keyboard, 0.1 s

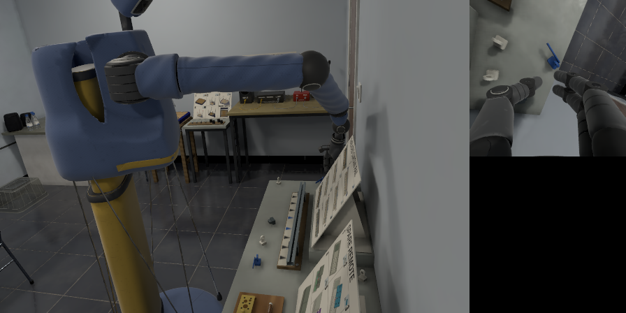R 395 721 1512, -8 96 28, -6 -28 96, 19, tips 0 -22 176, 15 20 178, -15 20 178. Base. Camera 798, -4 37 93, 99 10 0

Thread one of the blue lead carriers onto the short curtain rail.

> a6 r4 w7 i2 e2
